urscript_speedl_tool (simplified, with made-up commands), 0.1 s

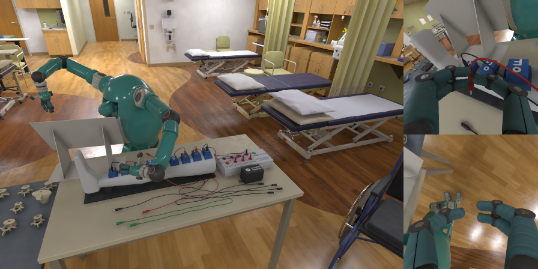R -998 653 1437, 2 100 0, -78 2 62, 19, tips 0 -18 130, 12 17 131, -12 18 130. L -367 722 937, -78 29 55, 62 42 66, 2, tips 0 11 129, 12 -8 130, -12 -9 130. Base. Camera 912, 1 49 87, 100 -2 0

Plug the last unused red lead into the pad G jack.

right: speedl(in_tool([0.000, 0.000, 0.000, 0.00, 0.00, 0.00]), a=5)
right: rq_move(217)
right: set_thumb([0.000, 0.000, 0.000])
right: set_index([0.000, 0.000, 0.000])
right: set_middle([0.000, 0.000, 0.000])
left: speedl(in_tool([0.117, 0.020, 0.076, 0.18, 0.72, -0.90]), a=5)
left: rq_move(255)
left: set_thumb([0.000, 0.000, 0.000])
left: set_index([0.000, 0.000, 0.000])
left: set_middle([0.000, 0.000, 0.000])
set_base([0.000, 0.000, 0.00])
